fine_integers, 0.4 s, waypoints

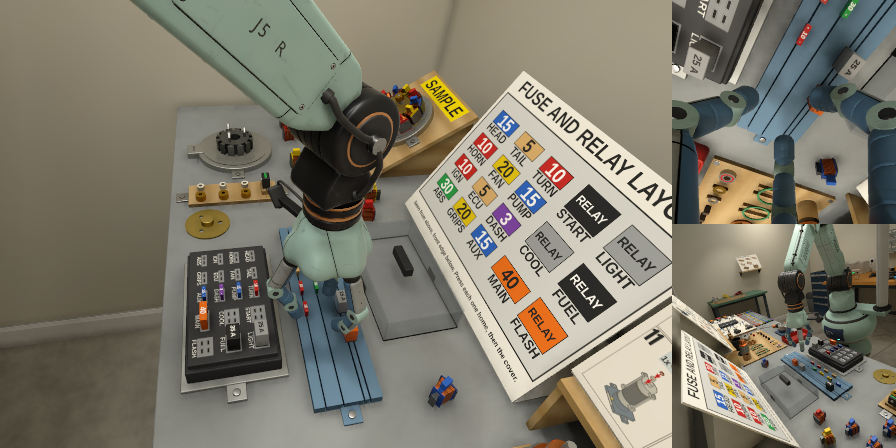R 434 138 89, 0 -1 -100, 100 -10 0, 44, tips 0 -30 147, 26 15 146, -26 15 146. Base. Camera 311 -172 520, 29 69 -66, 95 -31 9
43436,13847,8862,23257,21109,-110,4373,0,-2991,14683,2610,1505,14640,-2553,1488,14638,0,0,0

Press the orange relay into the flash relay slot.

48916,13649,6744,23235,21242,-44,4419,0,-3055,14682,2579,1472,14630,-2550,1478,14661,4,0,-1
